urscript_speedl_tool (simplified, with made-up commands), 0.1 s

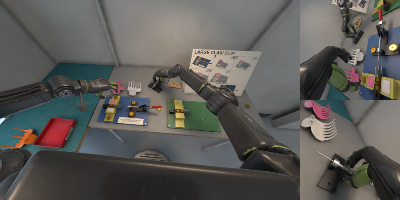R 59 570 547, -14 98 10, -77 -17 62, 26, tips 15 26 124, 24 68 125, 6 67 125, -10 40 66, -21 39 59. L -230 453 347, -1 95 30, -83 16 -54, 66, tips 15 -6 124, 24 -87 125, 6 -87 125, -10 -40 66, -22 -39 59. Base. Head 5 56. Camera 611, 0 83 56, 100 0 0

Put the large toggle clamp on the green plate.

right: speedl(in_tool([0.000, 0.000, 0.000, 0.00, 0.00, 0.00]), a=5)
right: rq_move(188)
right: set_thumb([0.000, 0.022, 0.000])
right: set_index([0.000, -0.021, 0.000])
right: set_middle([0.000, -0.026, 0.000])
right: set_ring([0.000, 0.000, 0.000])
right: set_little([0.000, 0.000, 0.000])
left: speedl(in_tool([0.000, 0.000, 0.000, 0.00, 0.00, 0.00]), a=5)
left: rq_move(79)
left: set_thumb([0.000, 0.000, 0.000])
left: set_index([0.000, 0.000, 0.000])
left: set_middle([0.000, 0.000, 0.000])
left: set_ring([0.000, 0.000, 0.000])
left: set_little([0.000, 0.000, 0.000])
set_base([0.000, 0.000, 0.00])
set_head([0.00, 0.00])
